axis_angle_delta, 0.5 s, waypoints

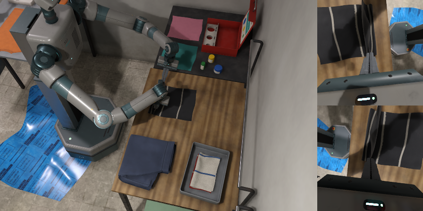R 652 -126 883, -16 21 -97, 99 0 -17, 2. L 652 96 884, -16 -21 -96, -99 0 17, 2. Base. Camera 923 -1089 2436, -14 53 -84, 97 22 -2

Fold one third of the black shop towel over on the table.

right position: -0.4 -0.1 0.3; rotation: -0.25 -0.93 -0.28 0.1; gripper: 0.0
left position: -0.6 -0.2 0.3; gripper: 0.0
